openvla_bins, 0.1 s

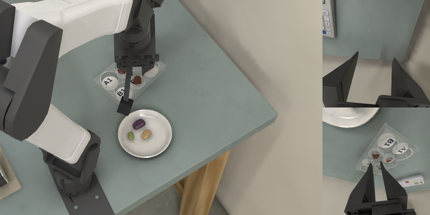R -48 -71 895, -1 14 99, -100 3 -2, 18. L -213 -504 1005, -3 55 84, -44 -76 48, 75. Camera 780, 2 -50 -87

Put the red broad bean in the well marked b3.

126 126 127 127 133 138 63 128 128 128 128 128 128 255
